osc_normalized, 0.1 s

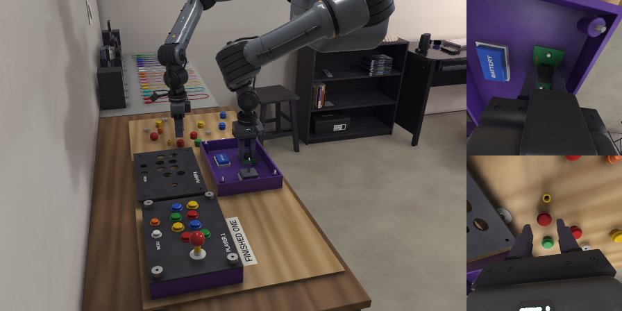R 444 -274 75, 0 -1 -100, -17 -99 1, 46. L 232 -92 40, 0 0 -100, -100 0 0, 27. Base. Camera 597 1168 720, -22 -86 -46, -97 25 0

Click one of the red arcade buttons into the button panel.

[0.000, 0.000, 0.000, 0.000, 0.000, 0.000, 0.21, -0.004, 0.008, 0.012, 0.000, 0.000, 0.000, 0.43, 0.000, 0.000, 0.000]
